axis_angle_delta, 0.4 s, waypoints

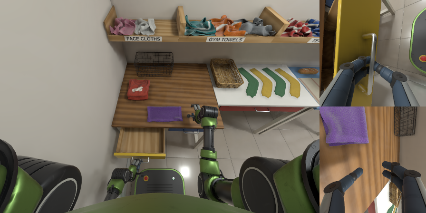R 560 -246 872, 78 9 -62, 63 -1 78, 43, tips 0 -31 146, 12 30 147, -12 30 147. L 240 145 682, 66 -30 -69, -72 1 -70, 0, tips 0 2 143, 12 -4 145, -12 -1 144. Base. Head 0 57. Camera 103 1 1639, 54 0 -84, 0 -100 0

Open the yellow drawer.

right position: 0.0 -0.1 0.0; gripper: 4.4; thumb: 0.0 0.0 0.0; index: 0.0 0.0 0.0; middle: 0.0 0.0 0.0
left position: -1.3 0.0 0.3; rotation: -0.32 0.10 -0.94 1.0; gripper: 0.0; thumb: 0.0 -2.1 -1.4; index: 0.0 2.2 -1.3; middle: 0.0 1.6 -0.9
base: 0.0 0.0 0.0
head: 0.0 -0.1
